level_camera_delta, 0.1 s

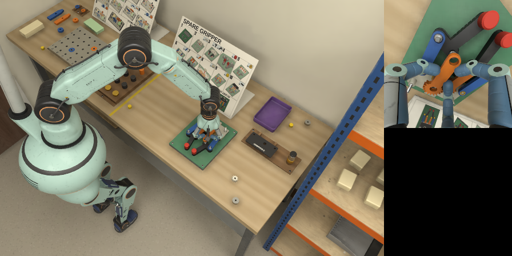R 71 1277 811, 0 100 1, -83 0 56, 25, tips 0 -22 132, 17 10 131, -17 10 132. Base. Camera 1322, 0 83 55, 100 0 0

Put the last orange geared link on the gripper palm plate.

R501506501503500498485t500504498i500496499m501497499
